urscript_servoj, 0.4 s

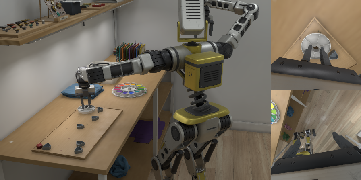R joints -7 127 31 106 -48 97 -149, 341 -317 1154, 0 0 -100, 0 -100 0, 110. L joints 50 83 -64 93 84 -77 -4, 376 486 821, 0 0 -100, -25 -97 0, 27. Torso joints 374. Base. Camera -1305 1032 1588, 83 -43 -36, -47 -88 -2
servoj([-0.1213, 2.2243, 0.5373, 1.8459, -0.8395, 1.6948, -2.5959]) # right
rq_move(0) # right
servoj([0.8699, 1.4452, -1.1153, 1.6287, 1.4721, -1.3364, -0.0782]) # left
rq_move(192) # left
set_torso([0.374])
set_base([0.000, 0.000, 0.0000])

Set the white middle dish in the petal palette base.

servoj([0.9427, 1.4790, -1.0429, 1.6692, 1.5064, -1.4798, -0.0751]) # left
rq_move(206) # left
set_base([0.000, 0.000, -0.0002])
